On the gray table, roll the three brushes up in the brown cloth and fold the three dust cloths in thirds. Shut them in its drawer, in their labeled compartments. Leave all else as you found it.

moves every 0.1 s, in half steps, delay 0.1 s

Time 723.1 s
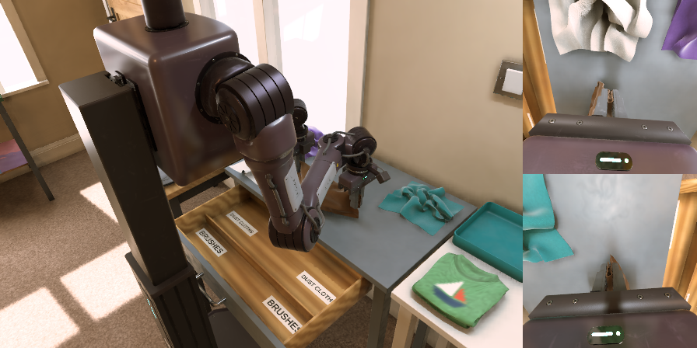C537 R553692455500600500420500440009e503641387 L515692506500600500580500560008e432642474

hold
B494500500
B484500500
L495496496500500500500 B472500500
B461500500
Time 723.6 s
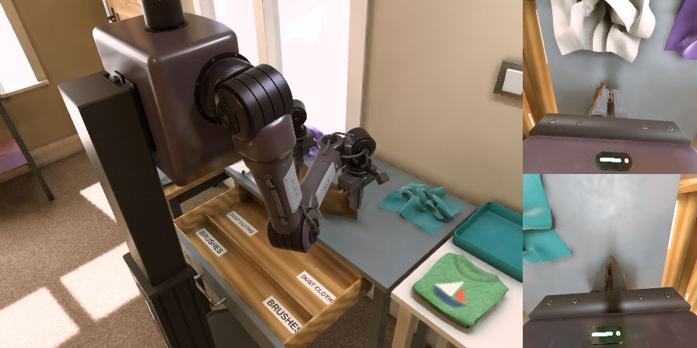C537 R551692454500600500420500440009e500641385 L513692505500600500580500560008e429642472

B452500500
B445500500
B440500500
B436500499
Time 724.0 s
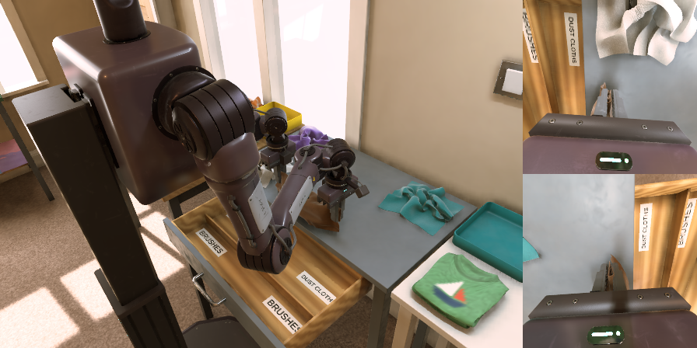C537 R534692441500600501420500440009e484641373 L496692492500600500580500560008e413642459

B435500499
B436501500
B439501500
B445500500
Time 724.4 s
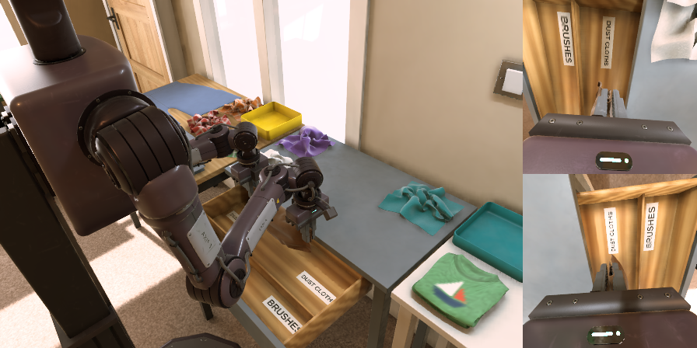C537 R511692424500600501420500440009e462641356 L474692475500600500580500560008e391642443

B452500500
B460500500
B470500500
B482500500
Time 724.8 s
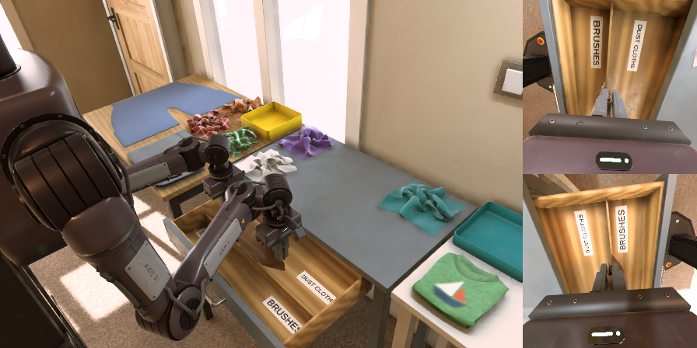C537 R492692410500600501420500440009e442641342 L455692460500600500580500560008e371642428

B493500500
hold
hold
hold
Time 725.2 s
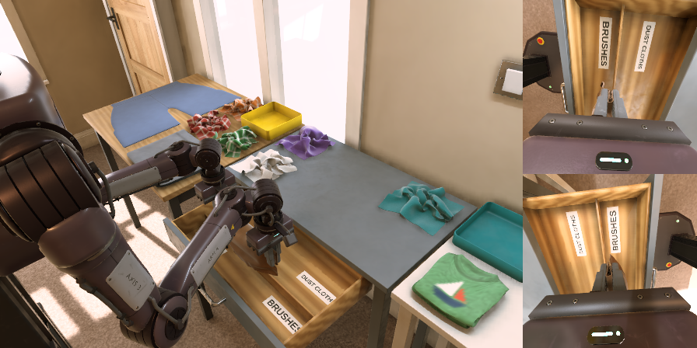C537 R490692409500600500420500440009e440641341 L453692459500600500580500560008e370642427

hold
hold
hold
hold
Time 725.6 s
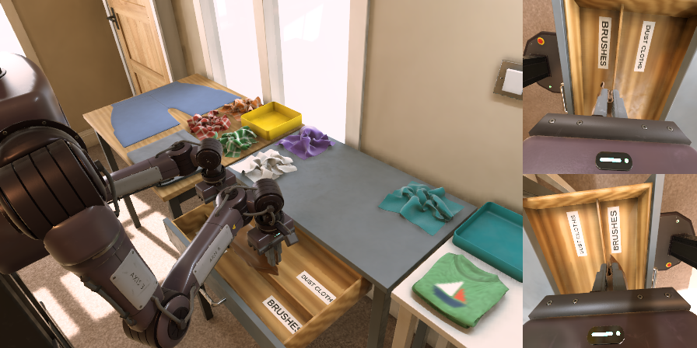C537 R490692408500600501420501440009e440641340 L453692459500600500580500560008e370642427

hold
hold
hold
R497498498 L497498498
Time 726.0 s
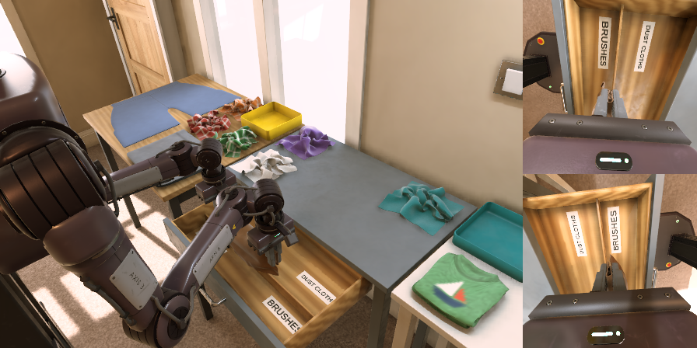C537 R490692408500600500420500440009e440641340 L453692459500600500580500560008e370642427

R497506498e500508503 L497506498e503508502
R498522499e502524504 L498522499e503524502
R498538499e501538506 L497538500e503538502
R500548500e495542506 L499548502e504542505
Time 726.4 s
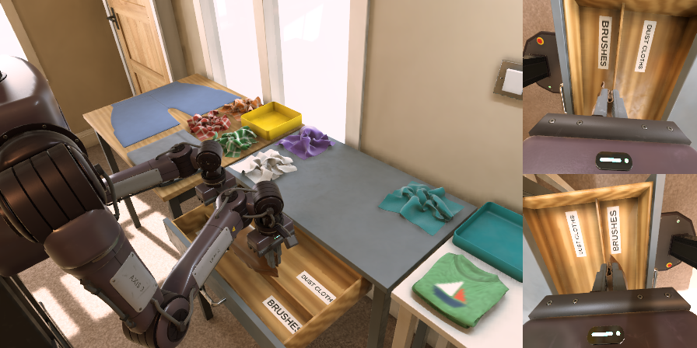C537 R490694408500600500420500440009e440644340 L453694459500600500580500560008e369644427

R498548499e494542508 L500548500e504540505
R498542499e498540506 L498542499e503540502
R498536499e500540503 L498536499e502540501
R498536499e500540503 L498536499e502540501
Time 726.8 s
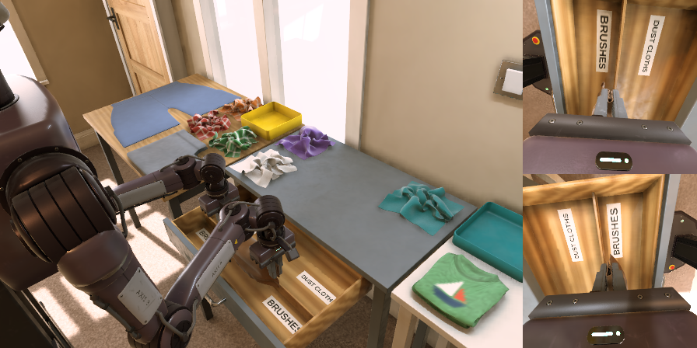C537 R490706408500600500420500440009e439655341 L453706459500600500580500560008e369656427

R500536497e503540502 L498536499e504540501
R498526499e511540498 L497526500e507540498
R498510499e511522498 L498510499e507524498
hold
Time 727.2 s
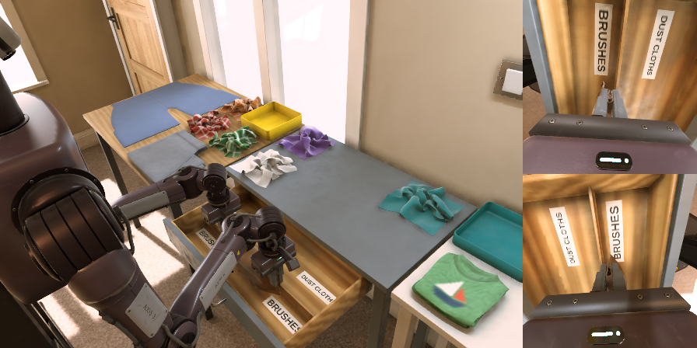C537 R490713408500600500420500440009e441663340 L453713459500600500580500560008e370663427

hold
hold
hold
hold
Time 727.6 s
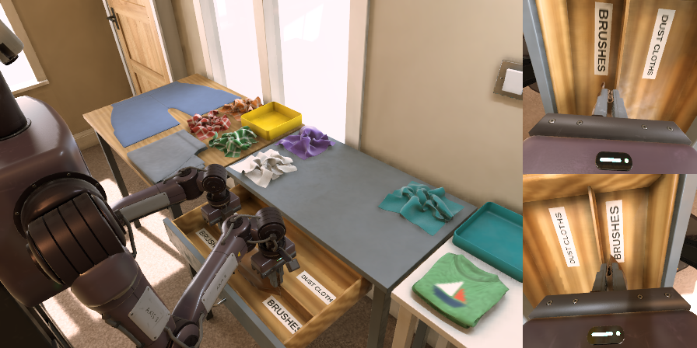C537 R490713408500600500420500440009e440663340 L453713459500600500580500560008e370663427

hold
R495514496 L494514498
R492532494 L489532494
R489538494 L486538492
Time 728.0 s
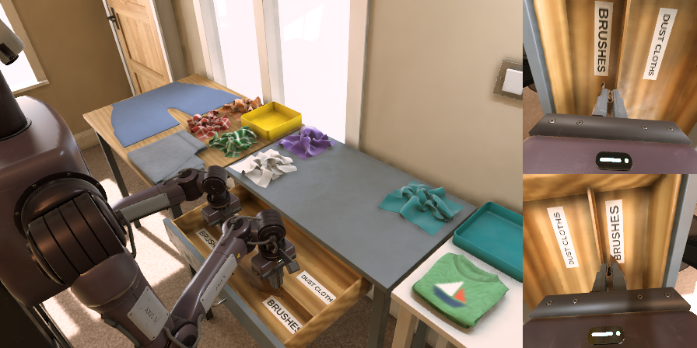C537 R489717408500600500420500440009e437663341 L452717458500600500580500560008e368663427

R491536496 L489536494
R494532495 L492532494
R496528495 L494528495
R496524495 L495526496
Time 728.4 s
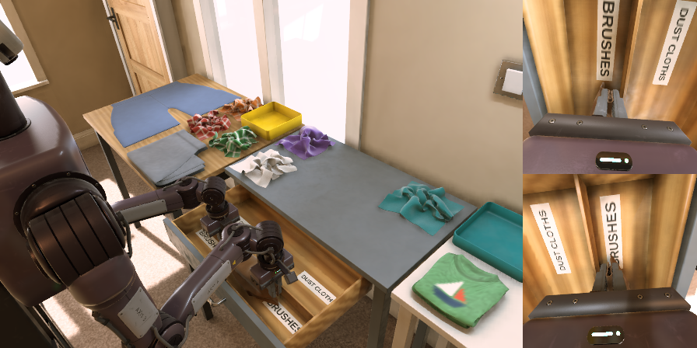C537 R488724407500600501420500440009e431663344 L450724457500600500580500560008e366663429

R495524496 L497522498
R497514498 L497512498
R498504499498500499500
hold
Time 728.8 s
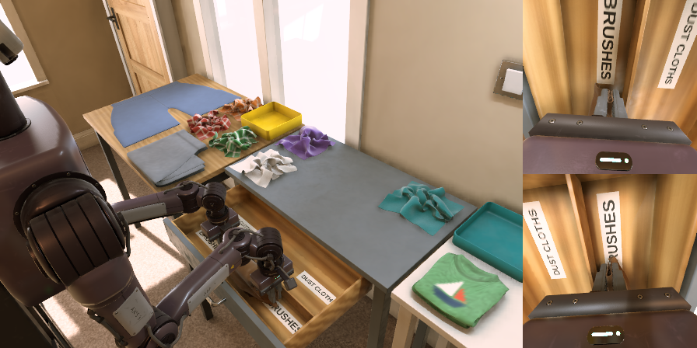C537 R488728407500600500420500440009e429663346 L450728457500600500580500560008e365663430

hold
hold
R497502498 L497504498
R494506495500498503500 L495508494499500502500
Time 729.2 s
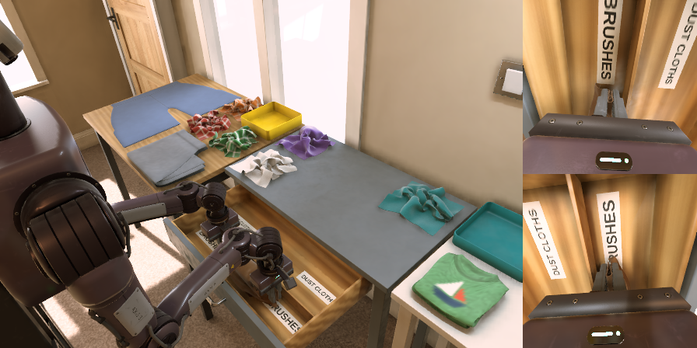C537 R488728407500600500420500440009e429663346 L450728457500600500580500560008e365663430

R490508493 L492510491
R490508493499500502500 L493510492499498502500
R492508491498500503500 L490508493498498503500
R490506490495500506500 L489506492496500505500
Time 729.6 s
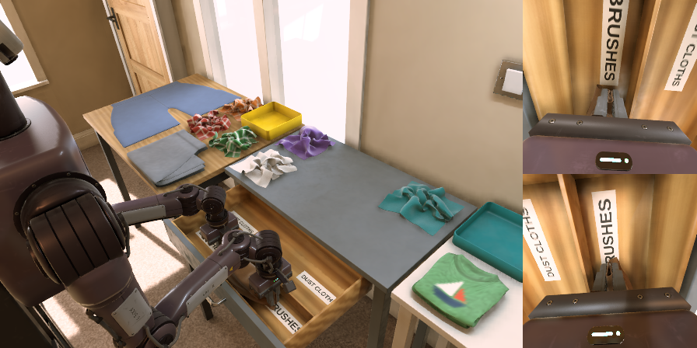C537 R486730405498600499421498439009e428663346 L449730455498600499579502561008e364663430

R490506490495500506500 L489506492495500506500
R489506492495500506500 L489506492495500506500
R489506492495500506500 L490506490495500506500
R489504492495500506500 L487506490495500506500
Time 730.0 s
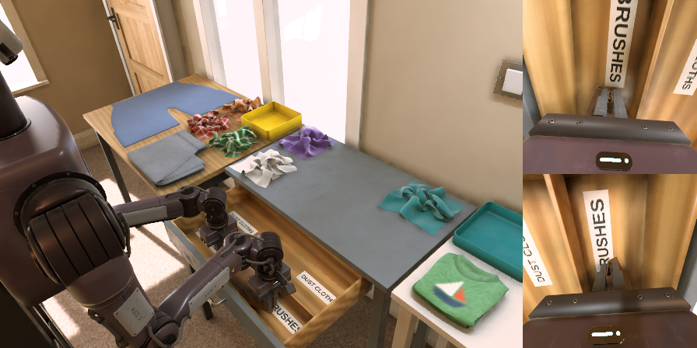C537 R484732403493600495421491439009e429663346 L446732453493600495579508561008e366663428

R487506490494500508500 L486506492494500508500
R486508489493500510500 L487506490493500510500
R486508489492500511500 L487508490492500511500
R488508489492500511500 L486510489492502511500
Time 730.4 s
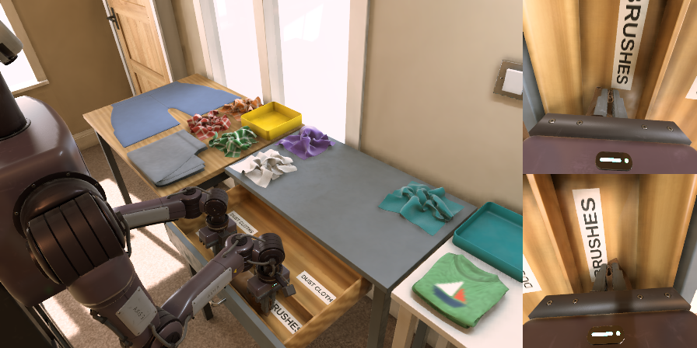C537 R481733402486598490422483440009e432663346 L444733452487599490578517560008e369663426

R493506492
L492506494498500503500
hold
hold
hold
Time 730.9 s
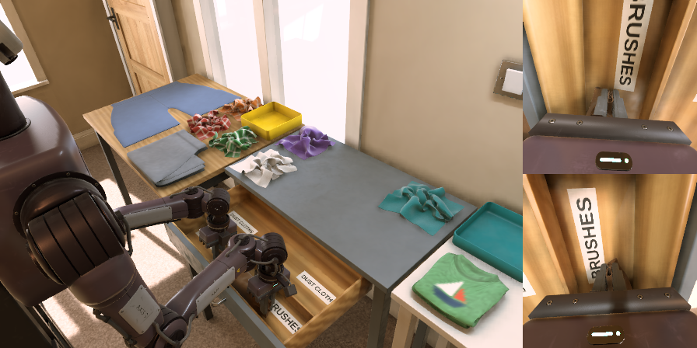C537 R481733401484598489422480440009e433663346 L443733451484598487578520559008e370663426

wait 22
R498498499500500500500 L498498499500500500500
hold
hold
R498500499
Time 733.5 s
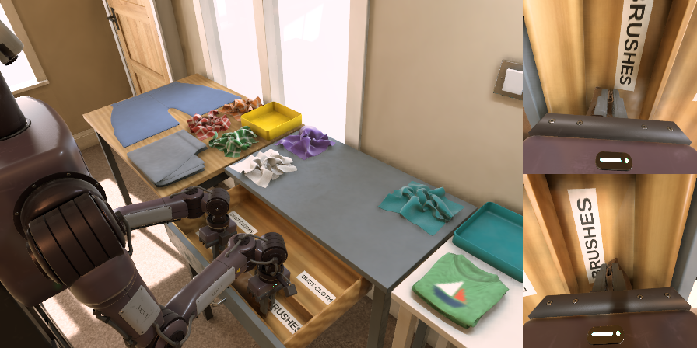C537 R481733401484598489422480440009e433663346 L443733451484598487578520559008e370663426

hold
R498498499 L498498499
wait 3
R497504498500500500527 L497504498500500500528
R495506496497500500500 L495508496500500503500
hold
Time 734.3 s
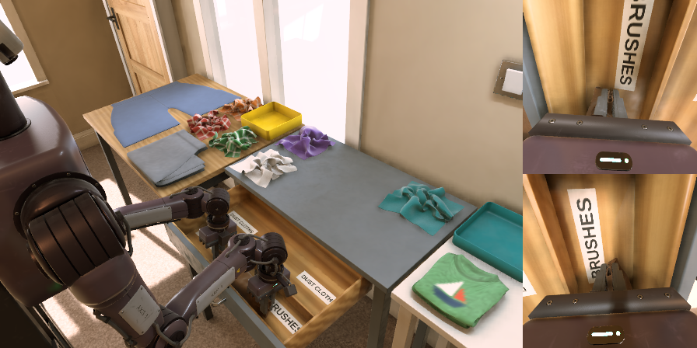C537 R481733401484598489422480440009e433663346 L443733451484598487578520559008e370663426

hold
R503506500 L497504500
hold
L500508503
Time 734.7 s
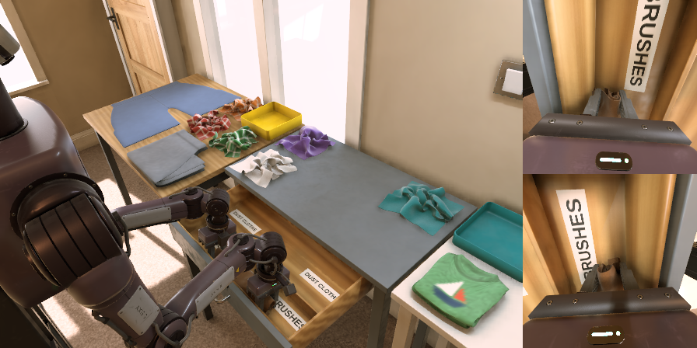C537 R481733401484598488422480440036e434663346 L443733450483598488578520559035e370663426

R496506495 L500508503
R496504495 L500506503
hold
R497504498
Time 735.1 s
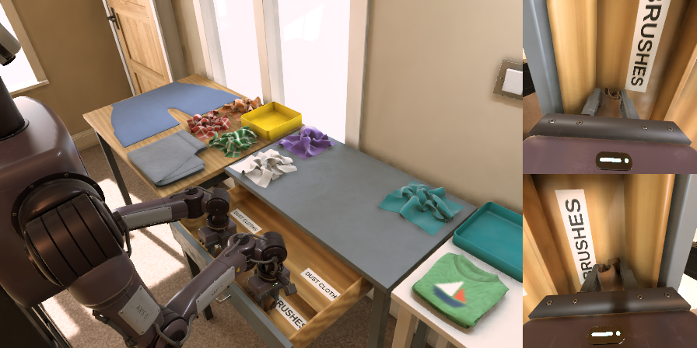C537 R481733402484598488422480440036e434663346 L443733450483598488578521559035e371663426

R497502498498502503500 L500504503
L500504503499500502500
R500502497
R500502497497500500500 L500504503
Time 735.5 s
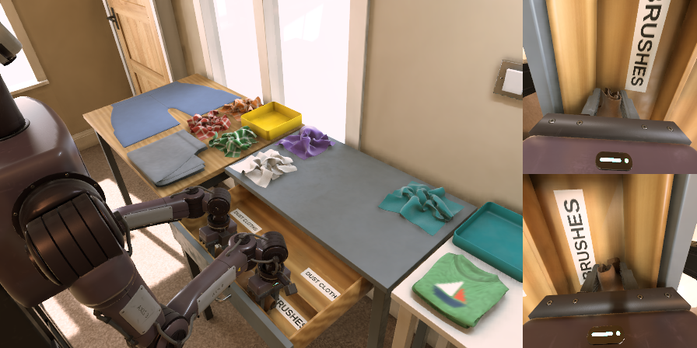C537 R481733402483598488422479441036e434663347 L443732451482598487578522559036e371663426

hold
hold
hold
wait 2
R510500487 L494504518501500498500
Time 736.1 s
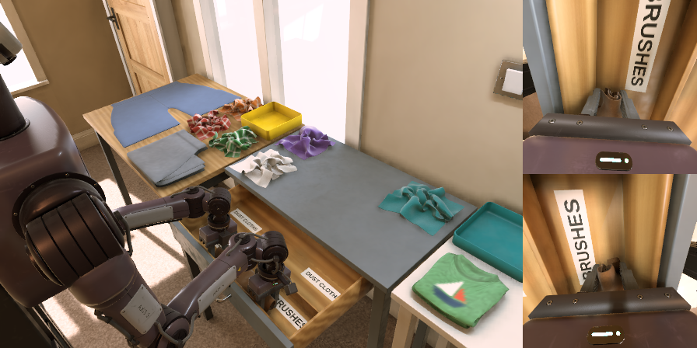C537 R481733402483598487422479441036e434663346 L443732451482598487578522559036e371663426

R521500476 L489502532
R526500472 L482502537
R525496474501502498500 L483500535503498500500
R520484480502502497500 L486486532505498496500
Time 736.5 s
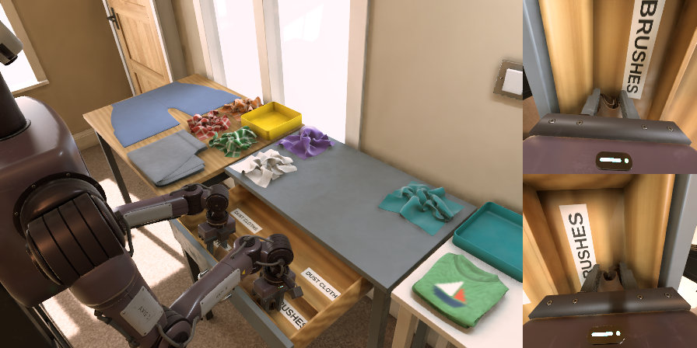C537 R486732397483598487422479441036e435663344 L441732456484598487578521559036e370663427

R517470491505500494500 L492470524505500494500
R516462492504500491500 L495462519506500492500
R516462492503500492500 L498462516508500493500
R512462497505500494500 L502462511506500495500
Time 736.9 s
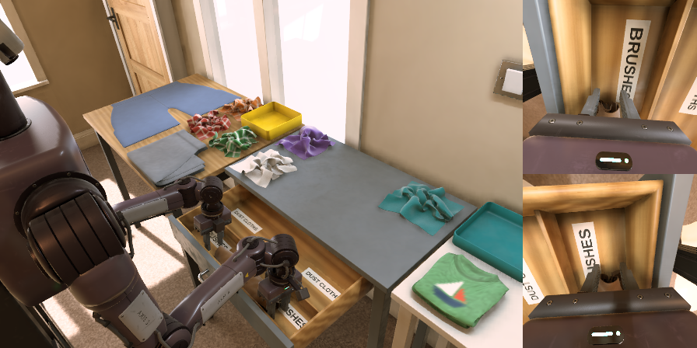C537 R489727395487599490421484441036e436663340 L440727461488599490579516560036e368663426

R508462503506500492500 L505462506505500494500
R506460505506500492500 L506460505506500492500
R505460504505500494500 L504460505506500492500
R505460504505500494500 L505460504505500494500
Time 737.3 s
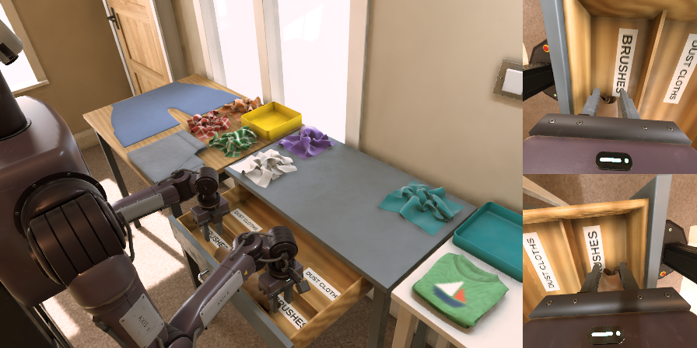C537 R492717395493600495420491440036e438663335 L441718464494600496579508560036e366663423

R506460505506500492500e518498486 L505460504505500494500
R506460505506500492500 L505460504506500492500
R504462505505500494500 L505462504505500494500
R502476501 L503476502
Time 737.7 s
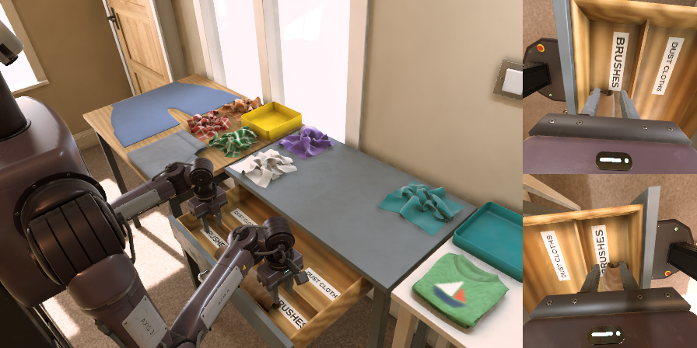C537 R493710396498600498420498440036e441663332 L442710465498600499580502561036e366664422

R500492500 L500492500501500498500
hold
hold
hold
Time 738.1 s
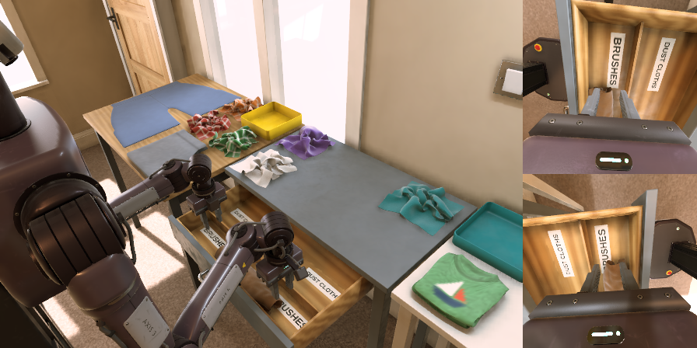C537 R494707397500600499420499440036e442662331 L443707465500600501580500561036e366663421

hold
hold
hold
hold
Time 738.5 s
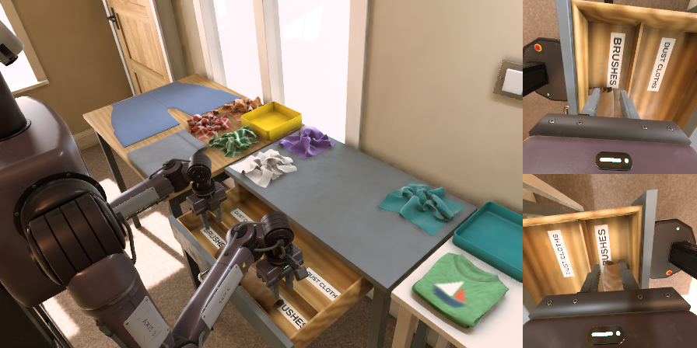C537 R494707397500600499420499440036e442662331 L443707465500600501580500561036e366663421

hold
hold
hold
hold
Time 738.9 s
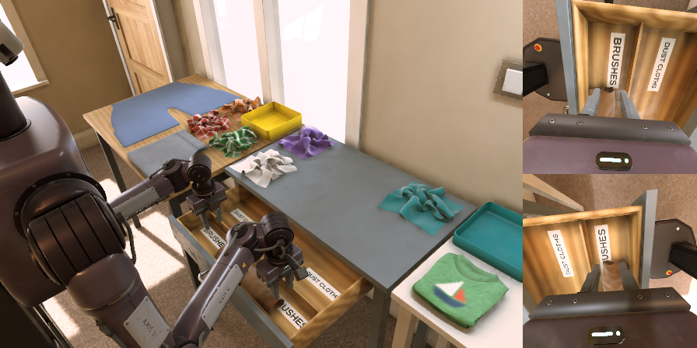C537 R494707397500600499420499440036e442662331 L442707465500600501580500561036e366663421

hold
hold
hold
hold
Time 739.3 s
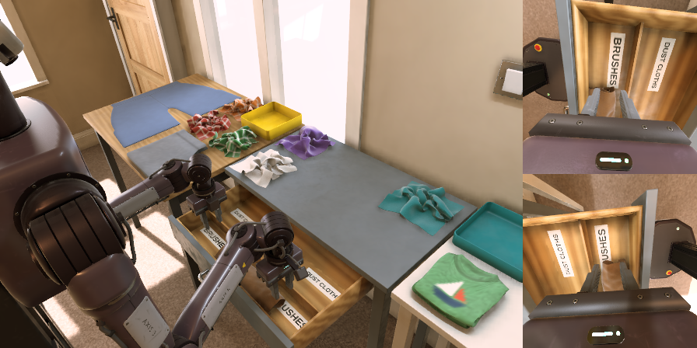C537 R494707397500600499420499440036e442662331 L443707465500600501580500561036e366663421

hold
L500498500
R498488499e499490504 L500488500e503488502
R498472499e499474504 L498472499e502472501
R498458499e502460504 L498458499e502460501
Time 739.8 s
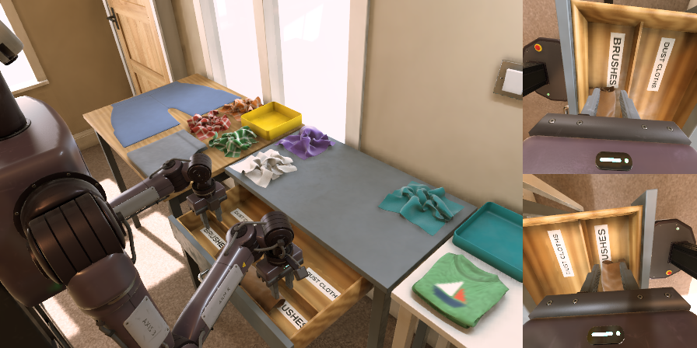C537 R494706397499600499420499440036e442662331 L443706465500600501580500561036e366663421

R498450499e504456501 L497450500e504458501
R497448500e507458500 L497448500e506458499
R497454500e504460501 L498454499e504460501
R498460499e500460503 L498460499e503460502
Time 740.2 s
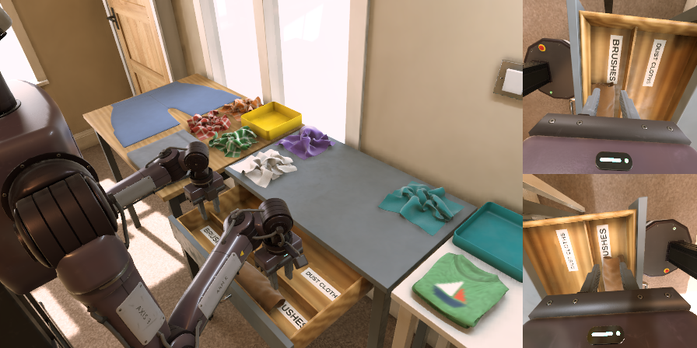C537 R494695397500600499420499440036e443650330 L443695465500600501580500561036e366652421

R500460500e499460504 L498460499e503460502
R497462500e498460506 L498462499e500460503
R497472500e494462508 L498474499e498462506
R498488499e494480508 L497490500e498478506
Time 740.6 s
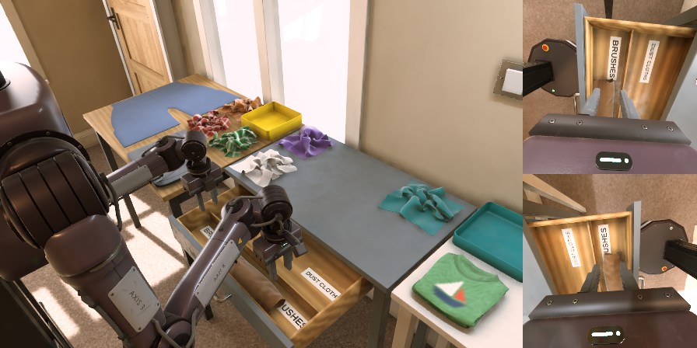C537 R494686397500600499420499440036e442642331 L443686465500600501580500561036e366643421

Re498496503 L497498500
hold
hold
hold
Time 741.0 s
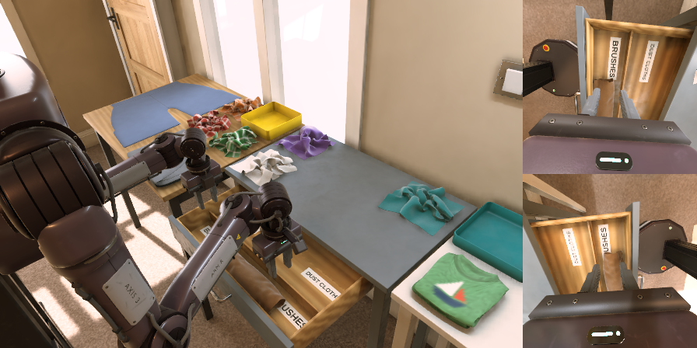C537 R494686397500600499420499440036e442641331 L443686465500600501580500561036e366642421

hold
B505501505
B514503513
B524505521
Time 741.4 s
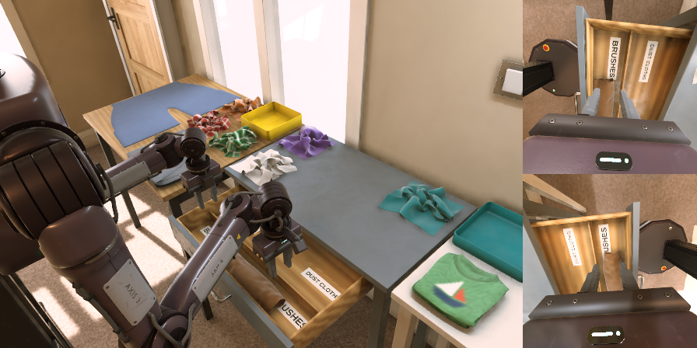C537 R494686397500600499420499440036e442641332 L442686465500600501579499561036e366642422

B533506528
B540508535
B545510540
B548510543
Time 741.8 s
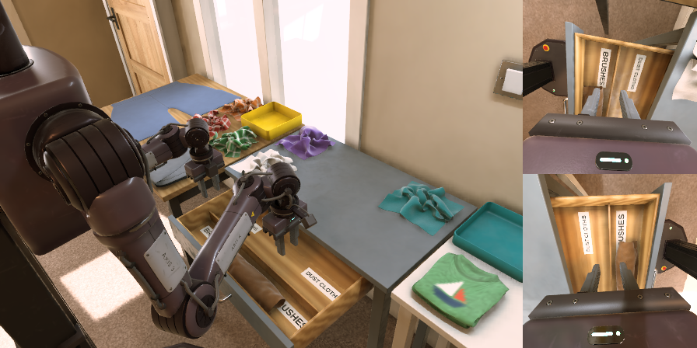C537 R501686417500600499425499433036e454641348 L444686481500600501574500567036e371642431

B549511545
B549511545
B548511543
B545509540
